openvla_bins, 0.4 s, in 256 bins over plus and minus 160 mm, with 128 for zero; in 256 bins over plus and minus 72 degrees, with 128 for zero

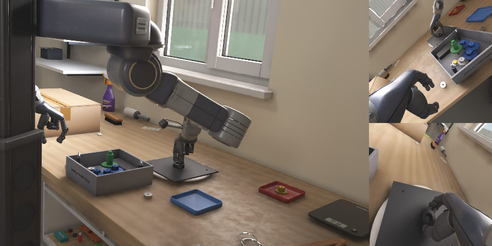R -20 149 1484, -9 97 23, -19 -24 95, 34, tips 15 22 124, 24 72 125, 6 72 125, -10 40 61, -21 40 55. L -457 56 1376, -10 97 23, -80 6 -59, 37, tips 15 -21 124, 24 -73 125, 6 -72 126, -10 -40 66, -21 -39 60. Base. Camera 523, 9 -97 -23

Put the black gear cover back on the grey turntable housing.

126 114 123 128 128 128 52 128 130 128 128 127 128 128 127 128 128 129 125 127 129 126 128 128 128 128 128 128 97 128 128 128 128 128 128 128 128 128 128 128 128 128 128 128 128 128 128
